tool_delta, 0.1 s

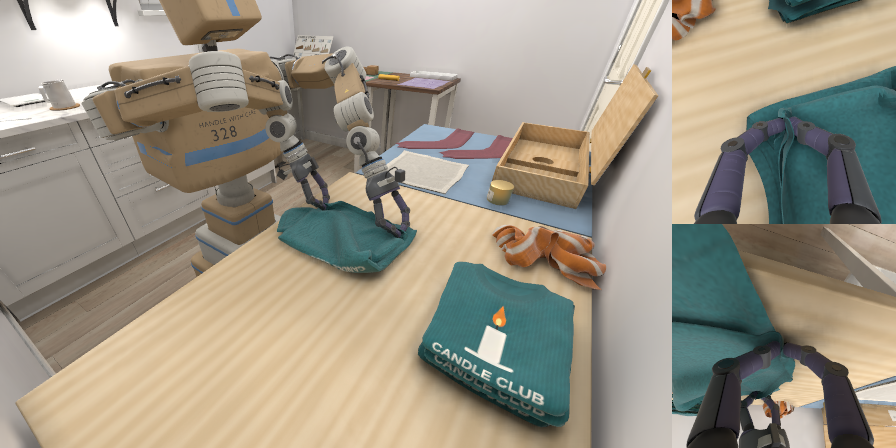R -40 452 749, 44 88 -18, 37 0 93, 0, tips 0 -10 143, 0 6 142. L 149 446 609, 37 79 -49, -80 0 -61, 0, tips 0 11 144, 0 -5 142. Base. Camera 468, -1 57 82, 100 1 0

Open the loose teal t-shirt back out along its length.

R497500496500500500500t500520489i500473484 L503500496t500479488i500528483
